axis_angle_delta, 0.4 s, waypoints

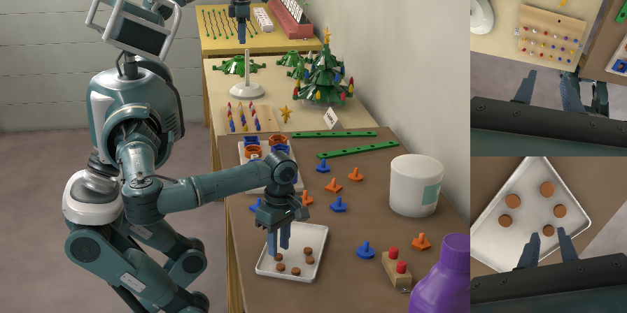R 373 -469 38, 0 0 -100, -77 -64 0, 30. L 379 443 283, -1 0 -100, 0 -100 0, 40. Base. Camera 181 -1631 862, 7 89 -45, 100 -9 -1

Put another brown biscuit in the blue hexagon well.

right position: 0.1 0.1 -1.6; rotation: -0.29 -0.47 -0.84 0.3
left position: 0.0 0.0 0.0; rotation: 0.98 -0.05 -0.18 0.1
base: 0.0 0.0 0.0
